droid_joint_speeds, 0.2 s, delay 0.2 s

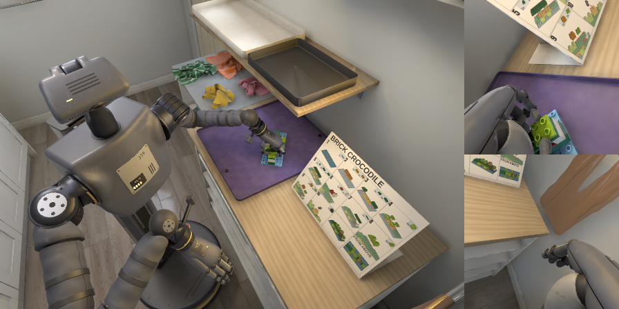R joints 64 36 -72 136 -141 101 -103, 419 -75 172, 0 0 -100, 99 15 0, 96, tips 15 -12 123, 21 106 124, 4 106 125, -13 107 122, -28 104 102. L joints -32 35 39 124 42 -72 10, 344 489 56, 0 0 -100, -96 -29 0, 16, tips 17 -25 107, 17 -67 108, 6 -45 63, -10 -43 56, -22 -42 51. Torso joints 720. Base. Camera 676 -265 976, -40 54 -74, 85 53 -7

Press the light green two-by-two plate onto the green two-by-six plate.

[0.00, -0.01, 0.00, 0.00, 0.00, 0.01, 0.01, 0.00, 0.000, 0.000, 0.000, 0.000, 0.000, 0.000, 0.000, 0.000, 0.000, 0.000, 0.000, 0.000, 0.000, 0.000, 0.000, -0.02, -0.09, -0.03, -0.05, -0.03, 0.15, -0.07, 0.99, 0.000, 0.000, 0.000, 0.000, 0.000, 0.000, 0.000, 0.000, 0.000, 0.000, 0.000, 0.000, 0.000, 0.000, 0.000, -0.001, 0.000, 0.000, 0.00]
